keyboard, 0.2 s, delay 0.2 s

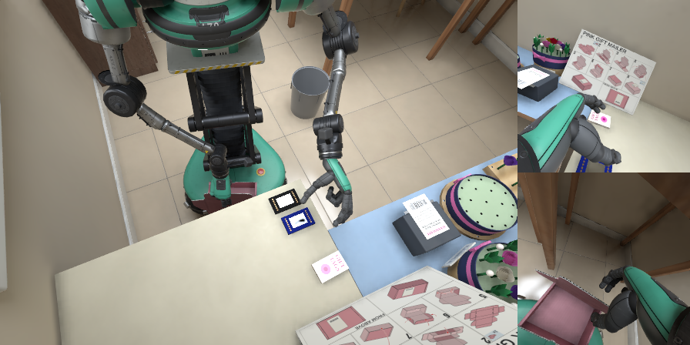R -113 1057 416, 1 97 25, -1 25 -97, 47, tips 15 16 125, 24 78 125, 7 78 125, -10 40 67, -21 39 59. L 167 701 229, -51 54 -68, -80 0 60, 84, tips 15 3 124, 24 -96 125, 6 -96 125, -10 -40 66, -22 -39 59. Base. Camera 1605, 1 90 43, 100 -1 0

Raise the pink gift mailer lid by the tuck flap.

R> f11
